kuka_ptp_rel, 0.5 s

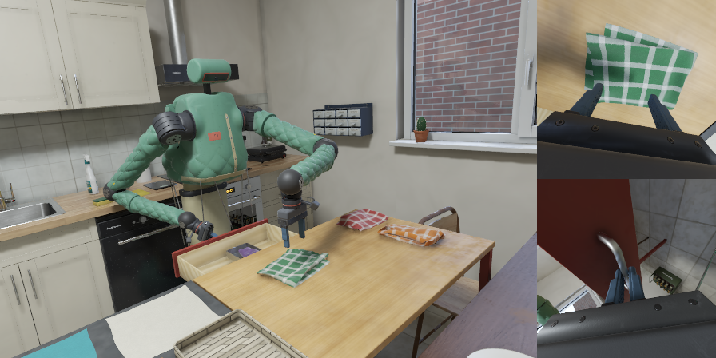R joints -54 23 -12 136 -163 21 90, 282 -152 48, 73 45 -52, -57 -2 -82, 10. L joints 72 8 -83 75 72 -89 76, 827 -157 221, 0 1 -100, 18 -98 -1, 80. Torso joints 793. Base. Camera 1664 -899 707, -77 60 -23, 63 78 -8

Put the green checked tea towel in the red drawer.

R: GRIP(0.0)
L: PTP_REL {A1 -2.17, A2 -0.82, A3 0.03, A4 -2.39, A5 -1.73, A6 1.73, A7 3.52}
